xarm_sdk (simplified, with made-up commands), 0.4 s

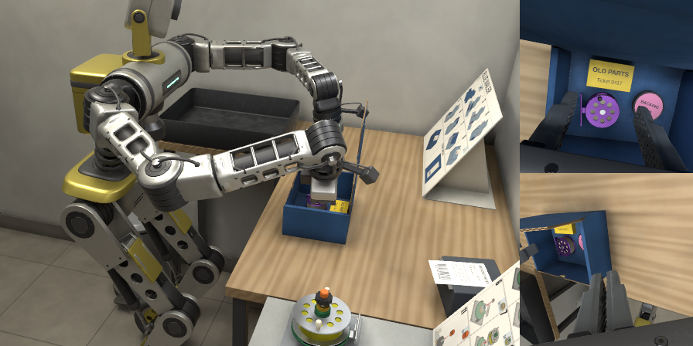R 532 -238 201, -2 55 -83, 12 -83 -55, 4. L 524 38 133, 21 -2 -98, -7 -100 1, 59. Base. Camera 625 -1218 775, -20 86 -47, 97 24 3
right.set_servo_cartesian([532.0, -237.9, 201.2, -146.6, -2.6, 6.4])
right.set_gripper_position(31)
left.set_servo_cartesian([523.7, 37.8, 132.5, 179.6, -12.0, -4.0])
left.set_gripper_position(458)
base.move(0.0, 0.0, 0.0)

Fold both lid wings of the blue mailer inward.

right.set_servo_cartesian([541.9, -220.5, 218.0, -156.0, -9.0, 31.6])
right.set_gripper_position(108)
left.set_servo_cartesian([515.1, 95.7, 192.0, 175.5, -5.8, -27.1])
left.set_gripper_position(242)
base.move(0.0, 0.1, 0.0)
